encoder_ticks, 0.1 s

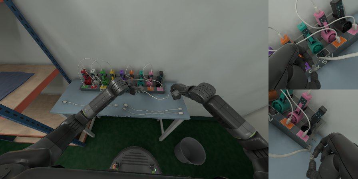R joints 28 50 -29 122 37 -73 39, 467 -232 95, 10 8 -99, 99 13 11, 1, tips 18 35 106, 18 58 108, 7 45 63, -10 43 56, -22 42 50. L joints 39 19 -45 111 18 -81 46, 495 22 92, 11 -19 -98, -97 17 -14, 3, tips 18 -34 106, 19 -60 108, 6 -45 63, -10 -42 56, -22 -41 51. Torso joints 292. Base. Camera 91 3 579, 65 4 -76, 5 -100 0
2369,2619,1714,3435,2464,1215,2488,1,18,35,106,18,58,108,7,45,63,-10,43,56,-22,42,50,2495,2262,1535,3311,2254,1122,2570,3,18,-34,106,19,-60,108,6,-45,63,-10,-42,56,-22,-41,51,292,0,0,2048

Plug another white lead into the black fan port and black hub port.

2358,2603,1750,3420,2517,1243,2526,0,19,43,101,19,51,104,7,45,63,-10,43,56,-21,41,51,2474,2235,1558,3266,2267,1195,2618,0,18,-42,102,20,-51,103,6,-44,63,-10,-42,56,-21,-41,51,292,0,0,2048
